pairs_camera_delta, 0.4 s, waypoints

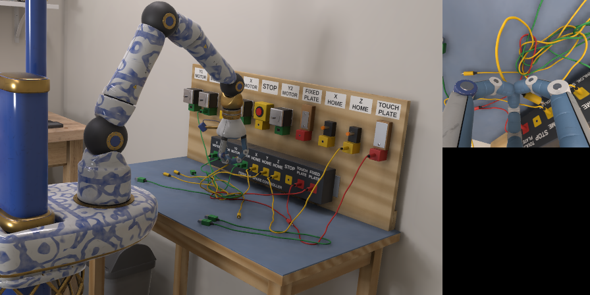R 30 48 1782, -1 95 32, 56 -26 79, 0, tips 0 -11 131, 7 0 135, -6 -1 135. Base. Camera 582, 7 -97 -23

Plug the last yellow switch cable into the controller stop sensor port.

position x=+92 y=+28 z=-9 rotation rx=-0.4 ry=+11.3 rz=+1.9 grip=-1 thumb thumb_x=+0 thumb_y=+2 thumb_z=-1 index index_x=-11 index_y=-1 index_z=-6 middle middle_x=+11 middle_y=-2 middle_z=-6 | base forward=+0 left=+0 turn_left=+0.0
